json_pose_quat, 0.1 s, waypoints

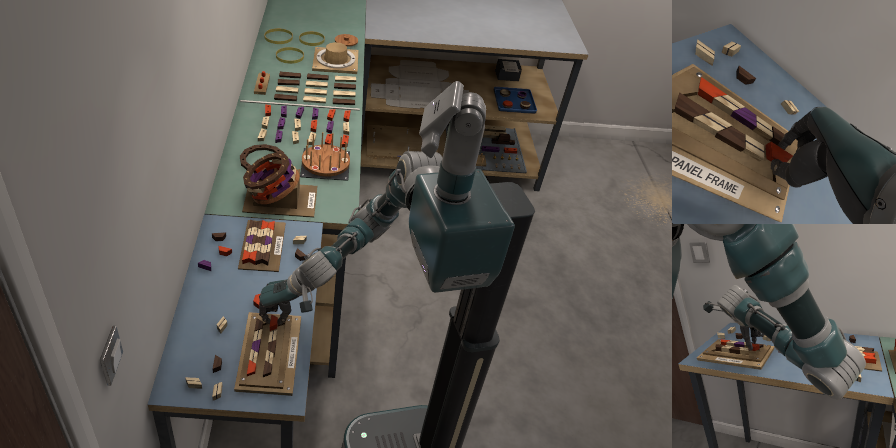R 430 -111 54, 3 -2 -100, 97 -25 3, 7, tips 16 31 124, 16 60 125, 7 45 63, -10 43 56, -22 42 51. Base. Camera 570 1023 1433, -18 -72 -67, -98 20 5
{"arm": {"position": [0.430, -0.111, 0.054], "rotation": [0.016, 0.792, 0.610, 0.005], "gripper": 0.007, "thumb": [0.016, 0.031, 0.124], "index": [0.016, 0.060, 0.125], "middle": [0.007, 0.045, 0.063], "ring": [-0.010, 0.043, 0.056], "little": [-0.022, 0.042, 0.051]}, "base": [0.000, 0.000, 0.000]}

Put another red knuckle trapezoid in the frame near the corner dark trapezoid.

{"arm": {"position": [0.431, -0.111, 0.048], "rotation": [0.018, 0.793, 0.609, 0.008], "gripper": 0.000, "thumb": [0.017, 0.042, 0.121], "index": [0.018, 0.050, 0.122], "middle": [0.007, 0.044, 0.063], "little": [-0.021, 0.041, 0.051]}, "base": [0.000, 0.001, 0.000]}
